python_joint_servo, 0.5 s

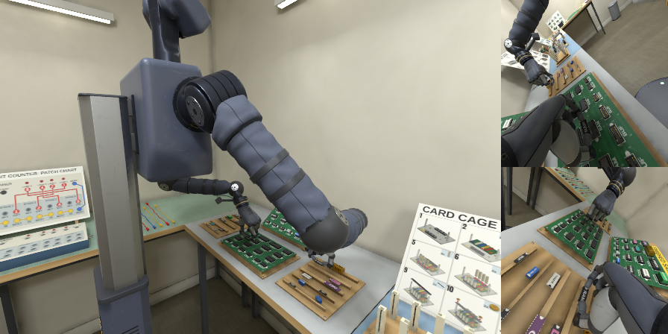R joints 23 36 -38 73 82 -69 -85, 462 -227 27, 0 0 -100, -2 100 0, 15, tips 17 25 107, 17 66 108, 6 45 63, -10 42 56, -22 41 51. L joints 11 27 -45 99 56 -62 -53, 359 53 36, 0 0 -100, -2 100 0, 15, tips 17 -26 107, 17 -66 108, 6 -46 62, -10 -43 56, -22 -42 51. Torso joints 862. Base. Camera -169 -650 506, 60 78 -18, 79 -61 0
right.servo_j([0.406, 0.634, -0.667, 1.273, 1.431, -1.198, -1.482])
right.gripper.move(0.015)
right.move_thumb(0.017, 0.025, 0.107)
right.move_index(0.017, 0.066, 0.108)
right.move_middle(0.006, 0.045, 0.063)
right.move_ring(-0.010, 0.042, 0.056)
right.move_little(-0.022, 0.041, 0.051)
left.servo_j([0.194, 0.479, -0.788, 1.723, 0.970, -1.085, -0.923])
left.gripper.move(0.015)
left.move_thumb(0.017, -0.026, 0.107)
left.move_index(0.017, -0.066, 0.108)
left.move_middle(0.006, -0.046, 0.062)
left.move_ring(-0.010, -0.043, 0.056)
left.move_little(-0.022, -0.042, 0.051)
torso.move(0.862)
base.move(0.000, 0.000, 0.000)

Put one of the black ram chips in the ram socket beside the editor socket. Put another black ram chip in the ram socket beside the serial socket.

right.gripper.move(0.000)
right.move_thumb(0.017, 0.031, 0.105)
right.move_index(0.018, 0.060, 0.105)
right.move_middle(0.006, 0.045, 0.062)
right.move_ring(-0.011, 0.042, 0.056)
left.servo_j([0.188, 0.464, -0.798, 1.676, 0.971, -1.054, -0.955])
left.gripper.move(0.000)
left.move_thumb(0.017, -0.032, 0.105)
left.move_index(0.019, -0.059, 0.105)
left.move_ring(-0.011, -0.044, 0.055)
left.move_little(-0.022, -0.042, 0.050)
